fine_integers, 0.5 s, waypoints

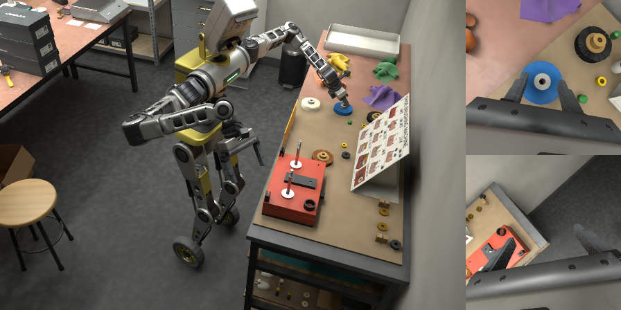R 442 -399 353, 55 -15 -82, -26 -97 0, 110. L 432 566 70, 36 45 -82, 78 -63 0, 55. Base. Camera 876 -1186 1232, -39 63 -67, 83 56 3
44152,-39891,35294,29005,-3758,9123,11000,43185,56595,7007,-25012,-11950,-7943,5547,0,0,0

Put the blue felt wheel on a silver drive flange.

44132,-39896,35301,29004,-3758,9126,11000,43608,57126,4941,-25024,-11962,-7976,5547,-2,0,1
